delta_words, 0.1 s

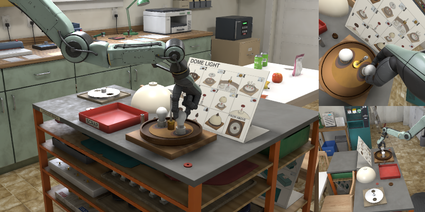R 79 485 1358, -18 96 -19, 68 26 68, 22, tips 19 27 148, 20 83 150, 8 54 76, -13 51 68. Base. Camera 606, 0 31 95, 100 1 0

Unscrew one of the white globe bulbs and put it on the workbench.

R left 1 ccw 17 close 15t501511498i502487497m500500500r500500500 B500500500
